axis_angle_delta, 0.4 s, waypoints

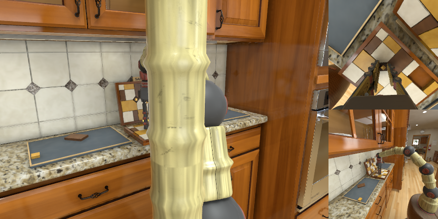R 552 -397 45, 0 0 -100, 43 -90 0, 24. Base. Camera -121 322 351, 61 -76 -23, -78 -63 -2

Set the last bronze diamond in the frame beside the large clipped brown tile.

position: 0.0 0.0 0.0; rotation: 0.29 -0.44 -0.85 0.6; gripper: 3.9
base: 0.0 0.0 0.0
